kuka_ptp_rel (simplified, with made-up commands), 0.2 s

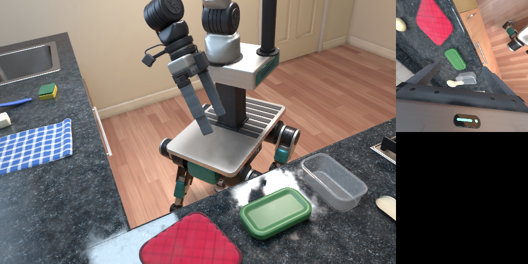R joints -6 20 12 106 31 45 63, 490 260 215, 10 48 -87, -90 -32 -28, 128. Torso joints 276. Camera 990 613 638, -62 -51 -60, -57 82 -10

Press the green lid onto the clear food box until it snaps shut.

PTP_REL {A1 -8.98, A2 3.48, A3 -2.66, A4 -4.78, A5 -10.34, A6 -0.84, A7 8.60}
